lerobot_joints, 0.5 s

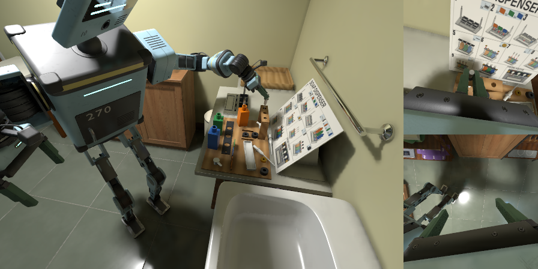R joints 124 70 -69 134 -72 99 -162, 363 -273 296, 10 12 -99, 75 -66 -1, 110. L joints -2 68 40 116 44 -71 -135, 458 617 197, 61 39 -69, 53 -85 0, 11. Torso joints 392. Base. Camera 823 -210 657, -54 54 -64, 72 70 -1
{"right_j1.pos": 123.9, "right_j2.pos": 70.1, "right_j3.pos": -68.7, "right_j4.pos": 133.7, "right_j5.pos": -71.8, "right_j6.pos": 98.8, "right_j7.pos": -162.2, "right_grip.pos": 100, "left_j1.pos": -2.2, "left_j2.pos": 67.8, "left_j3.pos": 39.8, "left_j4.pos": 116.3, "left_j5.pos": 43.7, "left_j6.pos": -71.0, "left_j7.pos": -135.1, "left_grip.pos": 10, "t1.pos": 392.1, "forward.pos": 0.0, "left.pos": 0.0, "turn_left.pos": 0.0}

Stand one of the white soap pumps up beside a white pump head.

{"right_j1.pos": 123.9, "right_j2.pos": 70.1, "right_j3.pos": -68.7, "right_j4.pos": 133.7, "right_j5.pos": -71.8, "right_j6.pos": 98.8, "right_j7.pos": -162.2, "right_grip.pos": 100, "left_j1.pos": -2.7, "left_j2.pos": 66.9, "left_j3.pos": 37.8, "left_j4.pos": 115.9, "left_j5.pos": 41.8, "left_j6.pos": -68.8, "left_j7.pos": -134.3, "left_grip.pos": 6, "t1.pos": 392.1, "forward.pos": -0.1, "left.pos": -0.1, "turn_left.pos": 0.0}
